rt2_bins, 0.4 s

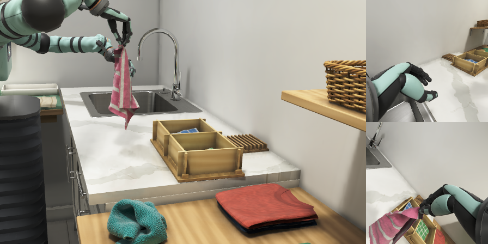R 415 -214 344, 19 2 -98, 98 9 19, 0, tips 14 34 106, 19 44 106, 4 40 106. L 503 188 176, -10 -67 -74, -97 22 -8, 24, tips 13 -21 105, 18 -57 105, 3 -58 105. Base. Camera 167 -1450 443, 33 90 -27, 94 -34 3

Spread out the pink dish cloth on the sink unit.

0 139 172 135 128 126 134 255 128 128 128 128 128 128 128 128 128 143 127 134 84 146 128 178 128 128 128 128 128 128 128 128 128 128 128 128
